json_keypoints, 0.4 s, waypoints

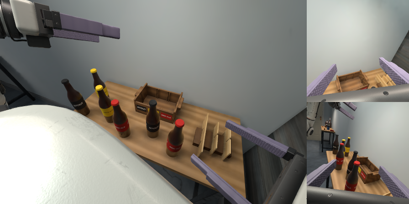R 334 23 1078, 23 95 -22, 97 -21 9, 128. L 330 396 1242, 91 -21 -35, -10 -94 32, 128. Base. Camera 130 51 1366, 53 44 -72, 63 -77 0
{"right": {"points": [306.1, -90.7, 1104.5, 261.8, 38.9, 1071.0, 405.7, 7.1, 1084.8]}, "left": {"points": [220.4, 421.3, 1284.0, 322.5, 325.7, 1265.7, 337.4, 465.3, 1218.8]}, "base": [0.0, 0.0, 0.000]}

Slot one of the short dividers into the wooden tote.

{"right": {"points": [308.5, -92.4, 1103.6, 264.1, 37.2, 1070.4, 408.0, 5.5, 1083.8]}, "left": {"points": [223.2, 420.1, 1284.1, 325.2, 324.6, 1265.3, 340.0, 464.2, 1218.5]}, "base": [29.4, -1.7, -0.128]}
